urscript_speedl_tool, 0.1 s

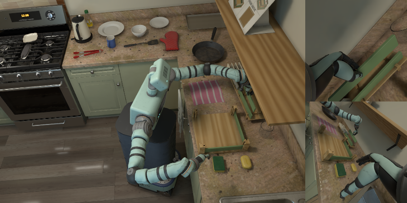R 171 1279 650, 17 98 14, 76 -22 61, 81, tips 13 -10 103, 18 89 104, 3 90 105. L 572 1351 1191, 0 100 0, -100 0 -5, 1, tips 12 -32 104, 18 -45 106, 1 -46 105. Base. Camera 2421, -5 76 65, 100 7 0

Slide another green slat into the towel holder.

speedl(in_tool([0.000, 0.000, 0.000, 0.00, 0.00, 0.00]), a=5) # right
rq_move(0) # right
set_thumb([0.000, 0.000, 0.000]) # right
set_index([0.000, 0.000, 0.000]) # right
set_middle([0.000, 0.000, 0.000]) # right
speedl(in_tool([0.022, 0.084, -0.007, 0.04, 0.03, 0.58]), a=5) # left
rq_move(255) # left
set_thumb([0.000, 0.000, 0.000]) # left
set_index([0.000, 0.000, 0.000]) # left
set_middle([0.000, 0.000, 0.000]) # left
set_base([0.000, 0.000, 0.00])
